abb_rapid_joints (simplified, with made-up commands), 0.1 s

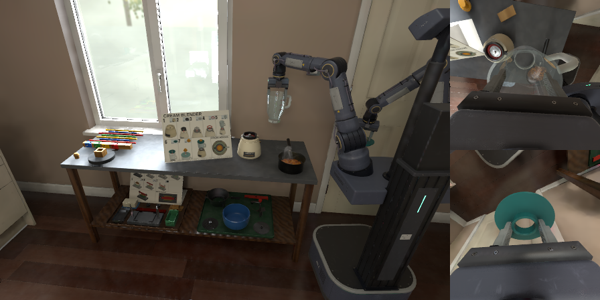R joints -34 31 10 123 -49 47 108, 342 -34 149, 23 -12 -97, 46 89 0, 55. L joints -3 18 -43 63 -4 91 137, 414 498 367, 0 0 -100, -9 -100 0, 80. Torso joints 431. Base. Camera -1013 826 811, 88 -2 -48, -2 -100 0
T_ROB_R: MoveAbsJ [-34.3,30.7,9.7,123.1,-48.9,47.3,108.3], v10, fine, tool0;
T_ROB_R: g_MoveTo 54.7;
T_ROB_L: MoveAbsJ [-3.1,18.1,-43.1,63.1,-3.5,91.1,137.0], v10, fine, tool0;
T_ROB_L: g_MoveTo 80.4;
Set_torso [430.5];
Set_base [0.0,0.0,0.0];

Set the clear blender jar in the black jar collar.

T_ROB_R: MoveAbsJ [-34.2,30.8,9.7,123.0,-48.9,47.3,108.2], v10, fine, tool0;
T_ROB_R: g_MoveTo 44.7;
T_ROB_L: MoveAbsJ [-3.1,18.2,-43.1,62.8,-3.4,91.3,137.0], v20, fine, tool0;
T_ROB_L: g_MoveTo 83.8;
Set_base [2.2,0.0,0.0];
